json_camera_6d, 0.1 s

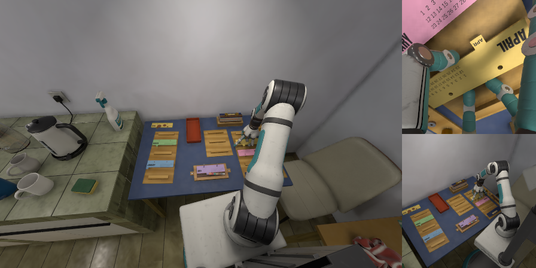R 332 49 1019, 0 64 77, -9 -77 63, 48, tips 0 -33 147, 101 -33 139, 18 26 147, -18 26 147, -99 -32 140. Base. Camera 844, 0 -64 -77
{"arm": {"position": [0.332, 0.049, 1.019], "rotation": [-0.996, 0.070, -0.053, -0.088, -0.769, 0.633], "gripper": 0.048, "thumb": [0.000, -0.033, 0.147], "index": [0.101, -0.033, 0.139], "middle": [0.018, 0.026, 0.147], "ring": [-0.018, 0.026, 0.147], "little": [-0.099, -0.032, 0.140]}, "base": [0.000, 0.000, 0.000]}

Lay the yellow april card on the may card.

{"arm": {"position": [0.331, 0.033, 0.998], "rotation": [-0.996, 0.070, -0.053, -0.088, -0.770, 0.632], "gripper": 0.033, "thumb": [0.000, -0.026, 0.144], "index": [0.102, -0.033, 0.138], "middle": [0.016, 0.021, 0.145], "ring": [-0.016, 0.020, 0.145], "little": [-0.102, -0.033, 0.137]}, "base": [0.000, 0.000, 0.000]}
